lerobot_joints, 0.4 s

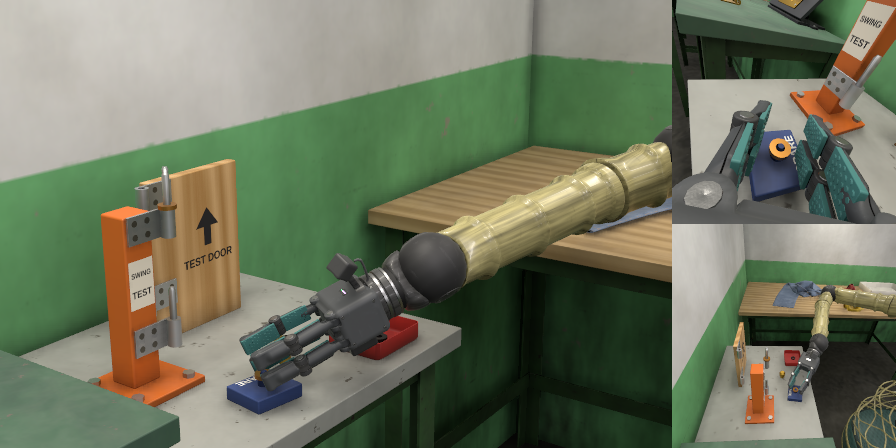R joints 82 44 83 122 30 23 53, 695 85 52, 45 81 -38, 87 -49 -1, 38. Torso joints 485. Camera -120 894 555, 63 -72 -28, -76 -65 -1
{"j1.pos": 81.6, "j2.pos": 44.3, "j3.pos": 83.2, "j4.pos": 121.8, "j5.pos": 30.2, "j6.pos": 22.7, "j7.pos": 53.0, "grip.pos": 34, "t1.pos": 485.1}

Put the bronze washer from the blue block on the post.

{"j1.pos": 81.1, "j2.pos": 44.4, "j3.pos": 83.5, "j4.pos": 121.9, "j5.pos": 29.4, "j6.pos": 22.9, "j7.pos": 53.0, "grip.pos": 0, "t1.pos": 485.1}
